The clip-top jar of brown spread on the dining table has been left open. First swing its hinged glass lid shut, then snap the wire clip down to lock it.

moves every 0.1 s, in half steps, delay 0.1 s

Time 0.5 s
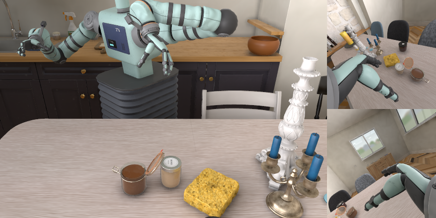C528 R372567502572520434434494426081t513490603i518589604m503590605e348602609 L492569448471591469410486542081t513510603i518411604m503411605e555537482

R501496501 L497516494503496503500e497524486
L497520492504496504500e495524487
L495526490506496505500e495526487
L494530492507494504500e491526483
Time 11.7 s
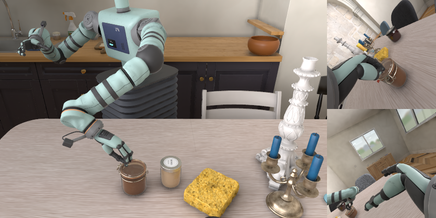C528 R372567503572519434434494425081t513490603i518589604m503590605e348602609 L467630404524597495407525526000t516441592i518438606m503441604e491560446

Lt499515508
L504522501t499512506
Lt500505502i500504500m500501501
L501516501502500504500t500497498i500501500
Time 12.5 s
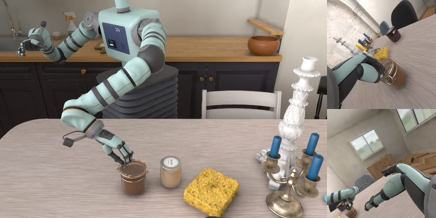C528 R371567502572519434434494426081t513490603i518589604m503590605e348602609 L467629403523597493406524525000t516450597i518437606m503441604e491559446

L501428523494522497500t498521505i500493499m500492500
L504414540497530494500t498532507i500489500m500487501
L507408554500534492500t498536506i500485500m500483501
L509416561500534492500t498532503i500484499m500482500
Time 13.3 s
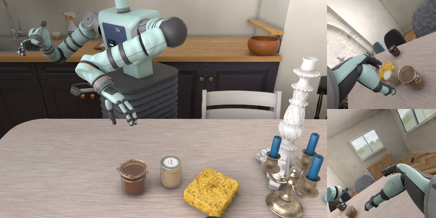C528 R372567502572519434434494425081t513490603i518589604m503590605e348602610 L468601419523595480424530558078t513503605i518412604m503412605e509538450

L500494506
hold
hold
hold
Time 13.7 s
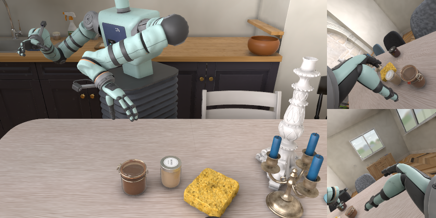C528 R372567502572520434434494426081t513490603i518589604m503590605e348602609 L469599421524595480427531560081t513510603i518410604m503411605e509537450

hold
hold
hold
hold
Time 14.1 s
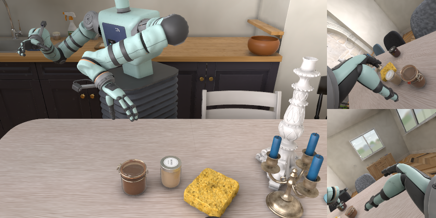C528 R372567502572520434434494426081t513490603i518589604m503590605e348602610 L469599421524595480427531560081t513510603i518410604m503411605e509537450

hold
hold
hold
hold
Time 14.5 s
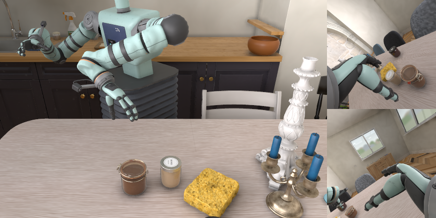C528 R372567502572520434434494426081t513490603i518589604m503590605e348602610 L469599421524595480427531560081t513510603i518410604m503411605e509537450

done
